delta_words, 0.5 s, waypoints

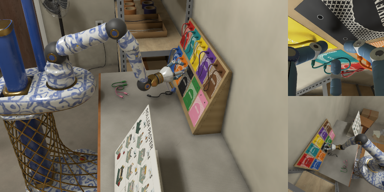R 211 782 1384, 86 -8 51, -45 35 82, 30, tips 0 -23 146, 20 11 147, -20 11 146. Base. Camera 963, 0 57 82, 100 1 0

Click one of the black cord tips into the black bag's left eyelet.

R left 44 up 40 near 6 tipaway 0 open 1t500500500i500500500m499500500 B500500500
